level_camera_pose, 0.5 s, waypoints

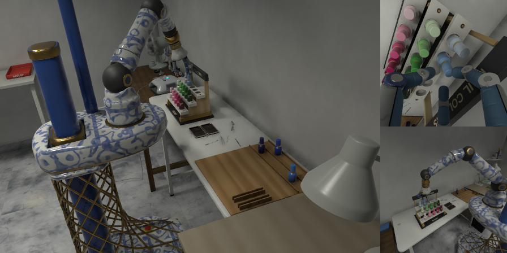R -70 565 1728, 26 96 7, 91 -27 32, 31, tips 0 -24 146, 20 11 146, -20 12 146. Base. Camera 778, -4 46 89, 100 9 0
R483641682526596507591473532031t500500500i500500500m500500500 B500500500

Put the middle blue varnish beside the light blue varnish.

R497637638527596507590472532033t500499500i501501500m499500500
